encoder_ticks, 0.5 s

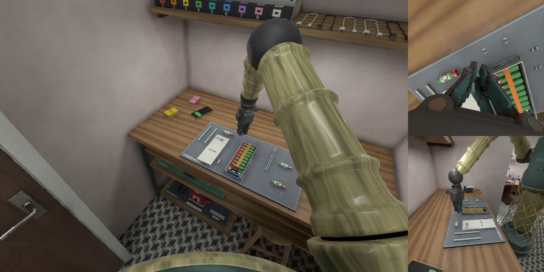R joints 111 -4 -13 72 21 -42 62, 905 -277 81, 0 0 -100, -98 -21 -1, 8. Torso joints 794. Base. Camera 133 -7 797, 72 -5 -69, -7 -100 0
3313,2002,1902,2862,2284,1572,2748,8,794,0,0,2048

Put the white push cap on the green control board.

3404,1961,1902,3066,2368,1662,2869,0,794,0,0,2048
